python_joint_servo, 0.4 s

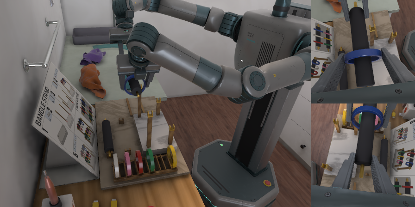R joints 107 45 -99 90 -60 60 -31, 699 -162 276, 19 57 -80, 95 -32 0, 35. L joints 85 1 -42 46 -95 105 -64, 732 -58 274, -19 -55 -82, -95 32 0, 79. Torso joints 656. Base. Camera 1072 590 682, -46 -69 -56, -85 53 4
right.servo_j([1.866, 0.791, -1.722, 1.579, -1.048, 1.056, -0.547])
right.gripper.move(0.035)
left.servo_j([1.475, 0.021, -0.738, 0.800, -1.663, 1.834, -1.113])
left.gripper.move(0.079)
torso.move(0.656)
base.move(0.000, 0.000, 0.000)

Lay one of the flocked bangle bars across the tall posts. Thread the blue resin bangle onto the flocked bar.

right.servo_j([1.865, 0.791, -1.722, 1.580, -1.048, 1.054, -0.546])
right.gripper.move(0.001)
left.servo_j([1.455, -0.067, -0.760, 0.845, -1.678, 1.772, -1.013])
left.gripper.move(0.069)
